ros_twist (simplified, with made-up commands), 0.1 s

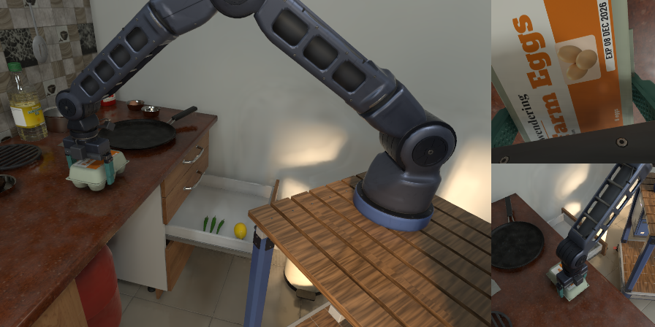R 666 595 828, 0 0 -100, -71 -71 0, 105. Camera -199 654 1320, 72 -50 -48, -53 -84 8

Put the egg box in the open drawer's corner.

twist: {linear: {x: -0.001, y: -0.058, z: 0.096}, angular: {x: 0.00, y: 0.00, z: 0.00}}
gripper: {position: 0.102}
